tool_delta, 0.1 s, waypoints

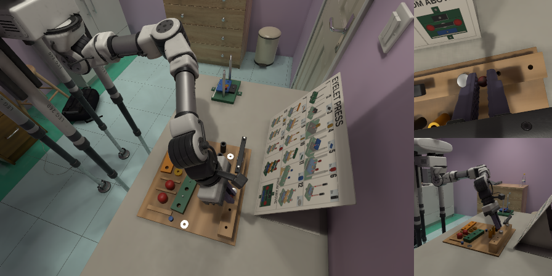R 41 528 182, 42 90 -12, -26 -1 -96, 12. Base. Camera 639, -4 81 59, 100 5 0

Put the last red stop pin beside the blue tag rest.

R498396455500500501488 B500500500
